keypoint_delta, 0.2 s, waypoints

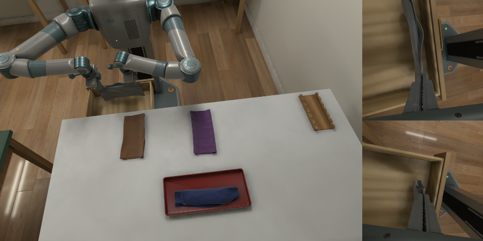R -541 1046 864, -3 97 24, -10 -24 97, 2. L -343 1046 887, -3 97 23, -10 -23 97, 3. Base. Camera 1934, -5 86 51, 100 6 0

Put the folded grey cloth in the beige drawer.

R499515507500501498500498506 L499515508501500496499498505 B500500500
